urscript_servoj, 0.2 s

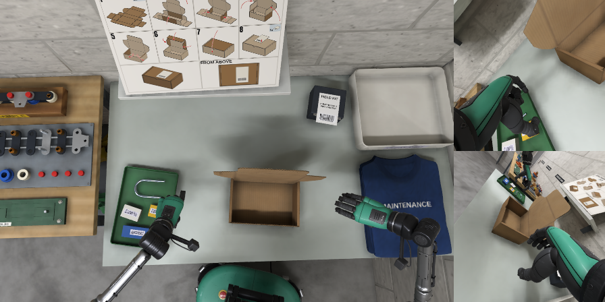R joints 74 45 -31 92 101 -87 -48, 562 -167 167, 16 20 -97, 9 97 22, 60, tips 15 9 124, 21 84 125, 4 85 125, -13 85 122, -28 87 109. L joints 77 103 -52 130 83 -63 33, 449 362 117, -1 0 -100, -100 -1 1, 40, tips 15 -9 116, 15 -85 117, 6 -43 74, -10 -40 66, -21 -39 60. Torso joints 156. Base. Camera 458 203 1211, 20 5 -98, 22 -98 0
servoj([1.2944, 0.7776, -0.5366, 1.5999, 1.7545, -1.5261, -0.8384]) # right
rq_move(95) # right
set_thumb([0.015, 0.009, 0.124]) # right
set_index([0.021, 0.084, 0.125]) # right
set_middle([0.004, 0.085, 0.125]) # right
set_ring([-0.013, 0.085, 0.122]) # right
set_little([-0.028, 0.087, 0.109]) # right
servoj([1.3396, 1.8032, -0.9073, 2.2687, 1.4457, -1.1058, 0.5814]) # left
rq_move(149) # left
set_thumb([0.015, -0.009, 0.116]) # left
set_index([0.015, -0.085, 0.117]) # left
set_middle([0.006, -0.043, 0.074]) # left
set_ring([-0.010, -0.040, 0.066]) # left
set_little([-0.021, -0.039, 0.060]) # left
set_torso([0.156])
set_base([0.000, 0.000, 0.0000])

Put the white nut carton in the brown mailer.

servoj([1.2955, 0.7774, -0.5369, 1.6001, 1.7539, -1.5266, -0.8380]) # right
set_ring([-0.012, 0.084, 0.122]) # right
servoj([1.3513, 1.9274, -0.9643, 2.1960, 1.5938, -1.0110, 0.3463]) # left
set_thumb([0.014, -0.008, 0.116]) # left
set_index([0.015, -0.084, 0.117]) # left
set_little([-0.021, -0.039, 0.059]) # left
set_base([0.000, 0.000, -0.0001])
